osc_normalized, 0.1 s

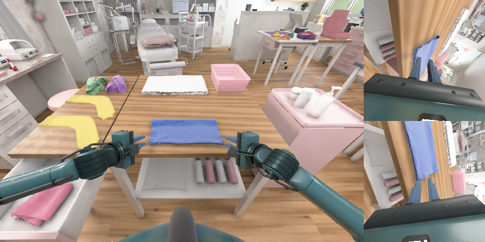R 488 -180 859, 81 29 -51, 53 1 85, 18. L 486 155 866, 80 -32 -50, 53 1 85, 18. Base. Head 0 40. Camera 114 0 1278, 77 0 -64, 0 -100 0

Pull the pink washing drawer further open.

[0.000, 0.000, 0.000, 0.000, 0.000, 0.000, 0.68, -0.006, 0.012, 0.004, 0.007, 0.014, 0.000, 0.68, 0.000, 0.000, 0.000, 0.000, 0.000]
